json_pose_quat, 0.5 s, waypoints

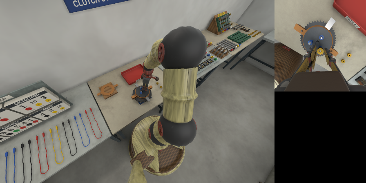R 403 -190 149, 0 1 -100, 61 -79 -1, 30. Camera 33 151 880, 44 -29 -85, -55 -83 0
{"arm": {"position": [0.403, -0.190, 0.149], "rotation": [0.005, -0.947, -0.322, 0.000], "gripper": 0.030}}

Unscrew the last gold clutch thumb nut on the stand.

{"arm": {"rotation": [0.004, -0.977, 0.212, 0.001]}}
